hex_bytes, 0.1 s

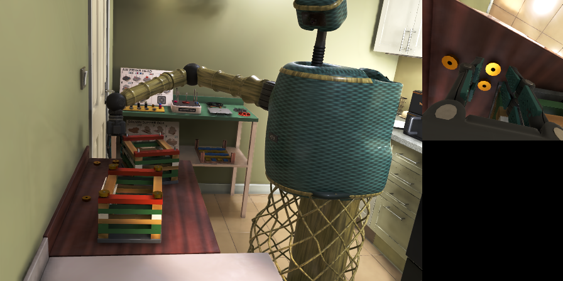R -382 577 1601, 6 98 -18, 95 0 31, 42. Base. Camera 626, 2 29 96, 100 -9 0

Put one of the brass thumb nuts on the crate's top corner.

80D7FE8468008008009EF800800800
